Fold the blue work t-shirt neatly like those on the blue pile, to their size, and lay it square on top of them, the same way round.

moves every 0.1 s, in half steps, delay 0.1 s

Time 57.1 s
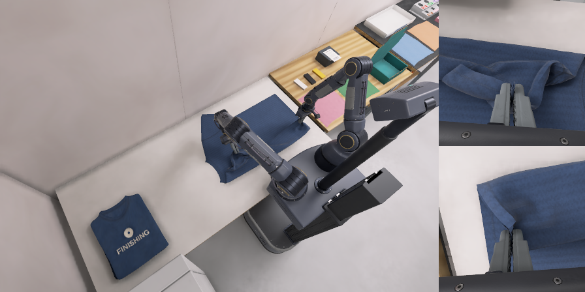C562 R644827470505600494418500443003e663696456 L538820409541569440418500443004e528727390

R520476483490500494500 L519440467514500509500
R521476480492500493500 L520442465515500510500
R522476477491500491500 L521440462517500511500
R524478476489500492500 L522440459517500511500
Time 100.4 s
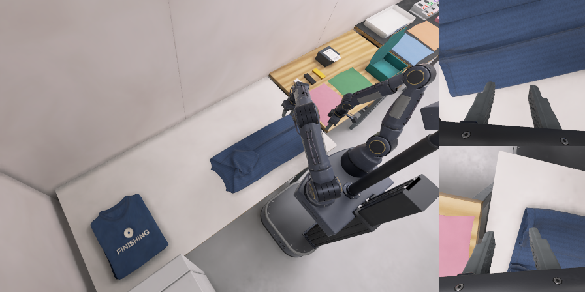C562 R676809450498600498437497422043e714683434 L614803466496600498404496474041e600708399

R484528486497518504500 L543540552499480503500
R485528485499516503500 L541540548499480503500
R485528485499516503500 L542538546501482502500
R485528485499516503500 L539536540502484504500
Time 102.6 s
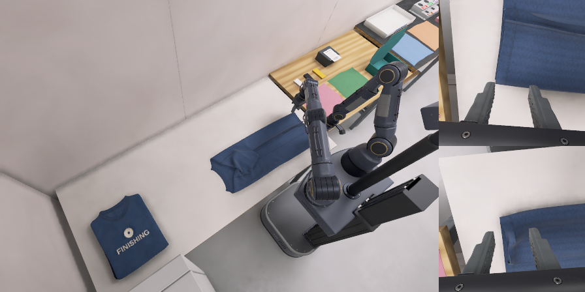C562 R668824443493600495418491443043e694690443 L636824490493600495418491444041e626743419

R496514497 L501514497
R492528497 L501530497
R490538498 L501540497
R492540497 L501542497
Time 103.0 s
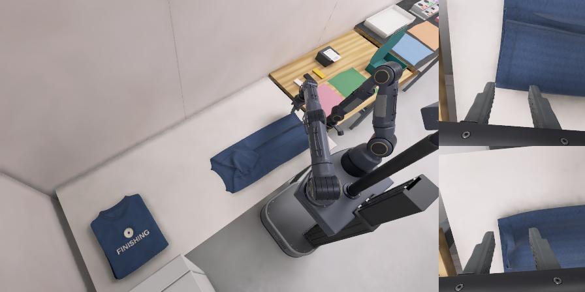C562 R667828443493600495418491443043e690693444 L636828490493600495418491444041e627745419

R496538497 L501538497
R499532498 L501530497
R501518497 L500518496
hold
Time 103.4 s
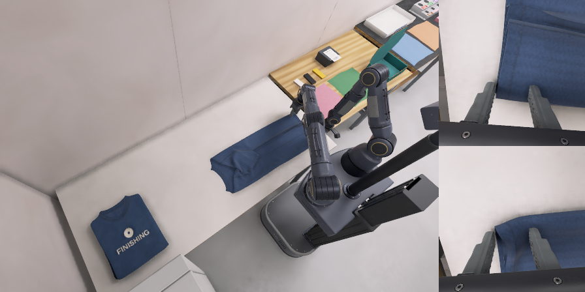C562 R666836443493600495418491444043e681699448 L637836490493600495418491444041e628751420

hold
hold
L499498498
R499500498
R499502498 L501502497
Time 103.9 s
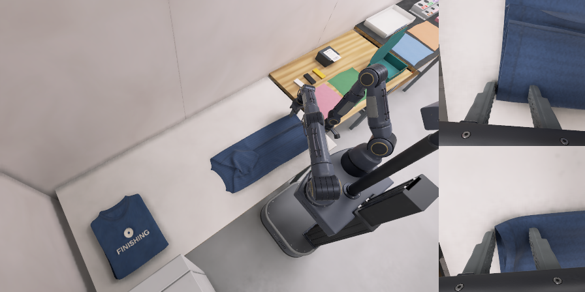C562 R666836443493600495418491443043e680700448 L637836490493600495418491444041e628752420

R499504498 L500504496
R499504498 L498506496
R501504497 L498506496
R501504497 L498506496
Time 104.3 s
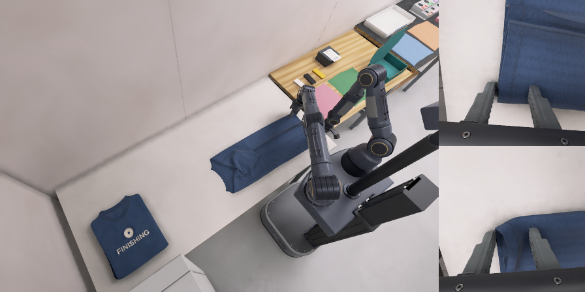C562 R666837443493600495418491443043e679700448 L637837490493600495418491444041e628752420

L500508496
hold
R501504497 L500506496
hold
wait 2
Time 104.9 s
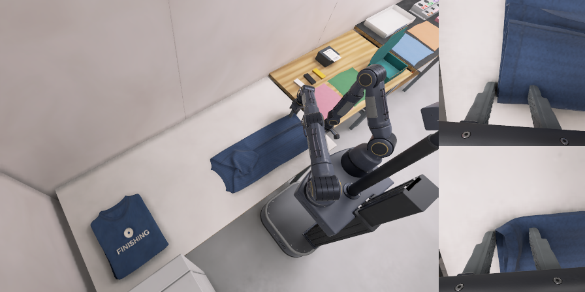C562 R666837443492600495418491443042e679701448 L637837490493600495418492444041e628753420

R501504497499500498496 L500504496500500500496
hold
R501502497500500500500
L500506496
R501502497500500500496 L500504496498500501496
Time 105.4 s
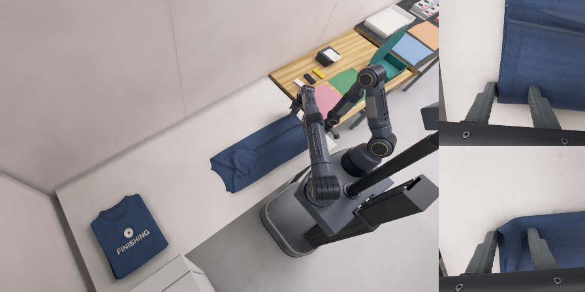C562 R666837443493600495418491444039e679701449 L637837490493600495418492444038e628752420

hold
R501504497500500500496 L500506496500500500496
hold
R501502497502500499496 L501504497500500500496
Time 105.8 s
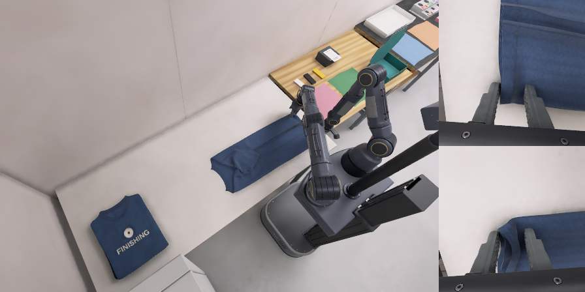C562 R666837443492600495418491444031e680701449 L637837490493600495418491444031e628753420

hold
R501504497499500498496 L501506497502500499496
hold
R502504499502500499496 L501504497500500500496
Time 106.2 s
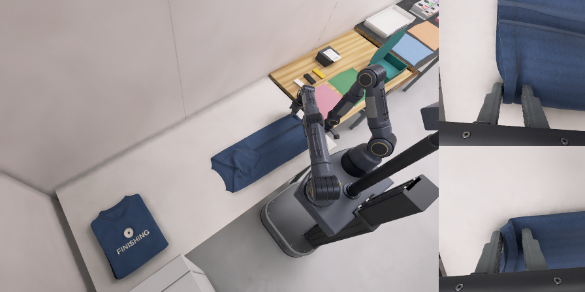C562 R666837443492600495418491444024e679701449 L636837490492600495418491444024e628753420

R502502499502500499500
R502504499502500499496 L501506497500500500496
R502504499
R501502497500500500496 L503506496502500499496
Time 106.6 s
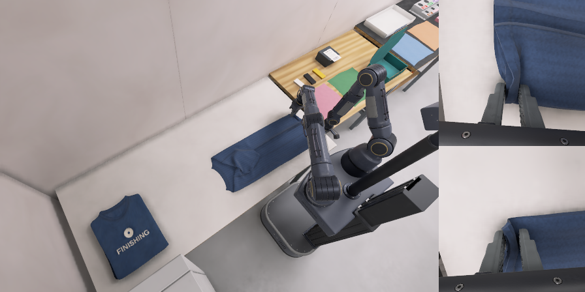C562 R666837443492600495418491444018e680701449 L636837490492600495418490443017e628753420

R502504499
R502504499501500497496 L503504496501500497496
hold
R501504497502500499496 L501506497499500498497
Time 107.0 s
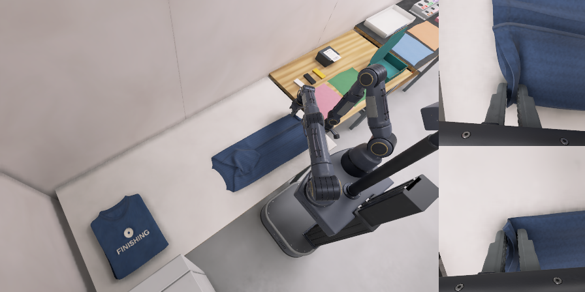C562 R666837443492600495418491444014e680701449 L636837490492600495418491443012e628752420

hold
R502502499500500500497 L504506498500500500497
hold
R501504497
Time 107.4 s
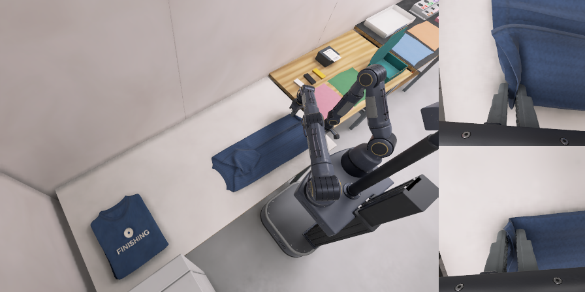C562 R666837443492600495418491444010e680701449 L636837490492600495418491443009e628753420

L501504497
R501504497502498499497 L501504497502500499497
hold
R501502497
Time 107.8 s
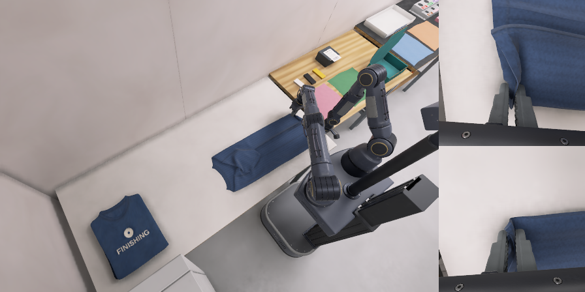C562 R666837443492600495418491444009e679701449 L637837490492600495418491443007e628753420

L501506497
R501504497
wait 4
L501504497
hold
hold
R494492492499502498500 L493494490499502498500
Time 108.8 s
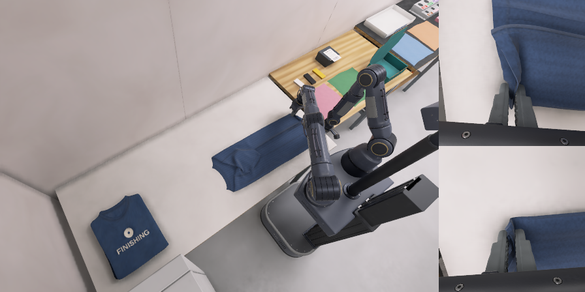C562 R666837443493600495418491443008e679701448 L637837490492600495418491443007e628753420

R484480486 L484482486
R476470481500500500497 L477470483
R475464479 L474460480502500499505
R475462479 L473458478
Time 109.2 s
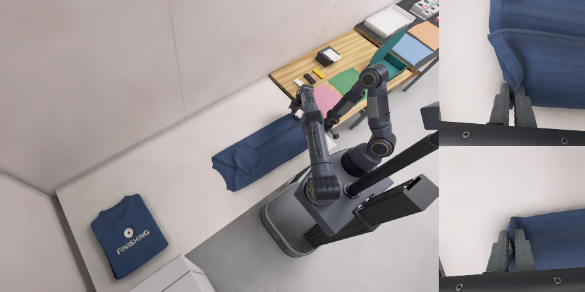C562 R663833441493600495418491444007e680698445 L634834488493600495418491444006e624747419

R471458479 L470456477
R468454478 L469454476
R467452476501500497500 L466450475
R466450475 L466448475501500497500
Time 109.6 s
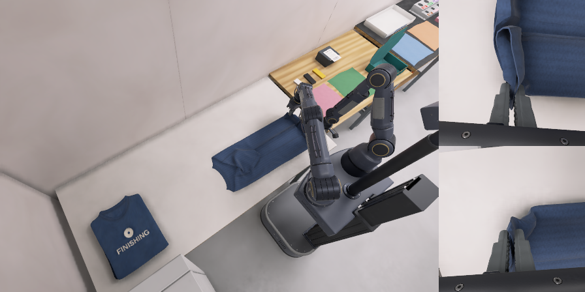C562 R658825438493600495418491444007e683691439 L628825484493600495418492444005e618734416

R464446474 L464444474
R465446473502500499500 L465444473501500497500
R465442473 L465442473
R465442473503500496500 L465442473501500497500
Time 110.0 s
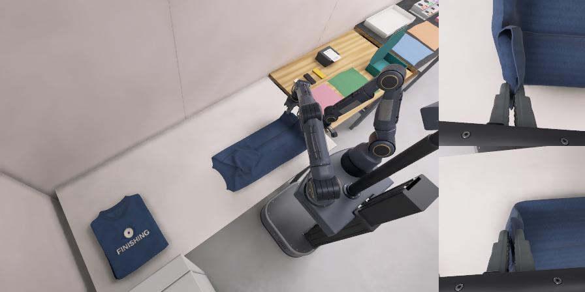C562 R651814433494600496418493444007e688685431 L620814479495600496417494444005e611723411

R464440474 L464440474503500496500
R464440474503500496500 L464438474
R465440476 L464438474501500497500
R467442476501500497500 L466440475501500497500
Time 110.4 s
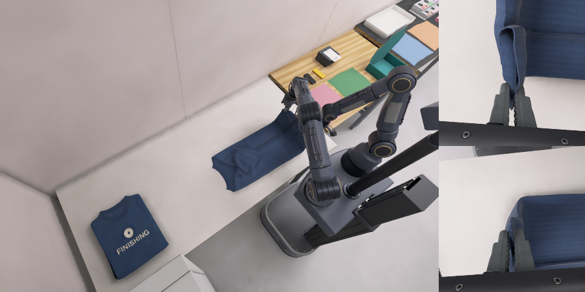C562 R643802428496600497417496444006e692680424 L613802474497600498417496444005e605713404

R467440476501500497500 L467440476503500496500
R470440477503500496500 L469440476
R470442477503500496500 L469440476501500497500
R471444479503500496500 L473442478503500496500
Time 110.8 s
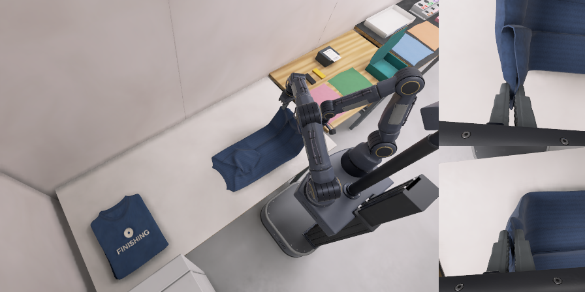C562 R636790424499600499417498444006e695678420 L606790470499600499417498444005e600705396

R471446479 L471444479
R474450480501500497500 L474450480
R474452480503500496500 L474452480501500497500
R476458481 L475456482503500496500e479486473
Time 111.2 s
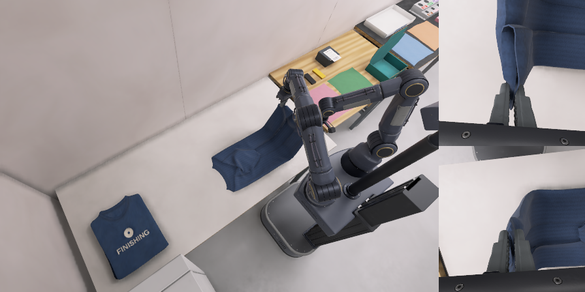C562 R630778420501600500417500444006e696677417 L600779465501600500417501444005e597699390

R476460481 L475458482e480488474
R480464483501500497500 L477462483502500499500
R484468486503500496500 L483468484501500497500
R491480491 L491480491
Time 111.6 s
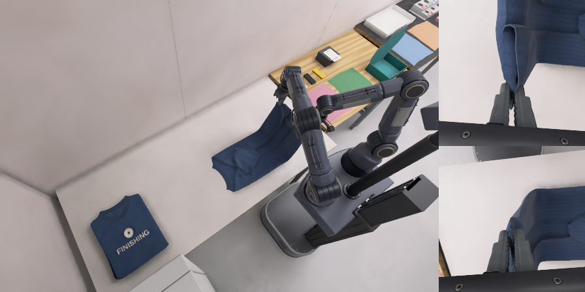C562 R625770416502600501417503444006e694677415 L594770462502600501417503444005e593696384

L498492496
hold
R502500499
L501498497
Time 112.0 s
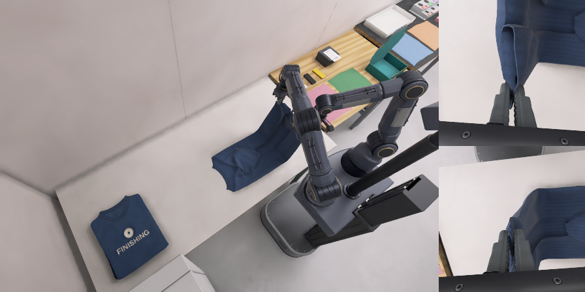C562 R624768415503600502417504444006e693677414 L593768461504600502417504444005e593696383

hold
hold
R504500498
hold
hold
R502498499
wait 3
B500501500
B500509500
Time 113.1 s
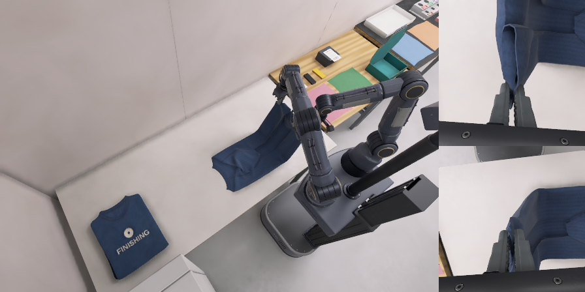C562 R624768415503600502417504444006e693677414 L593768461504600502417504444005e593696383

B500522500
B501537500
B501549500
B501557500
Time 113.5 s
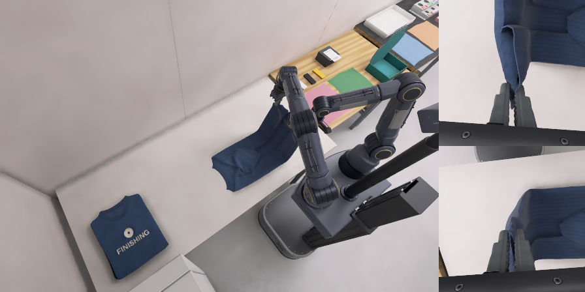C562 R618768411503600502417503444006e686677410 L587768457503600501417503444005e586696378

B501561500
B501560500
B501558500
B501548501
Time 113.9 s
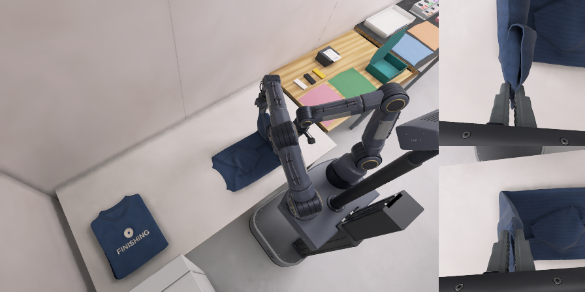C562 R597768397503600502417504444006e666677396 L566768443504600502417504444005e565696364

B501536501
B501522500
hold
hold
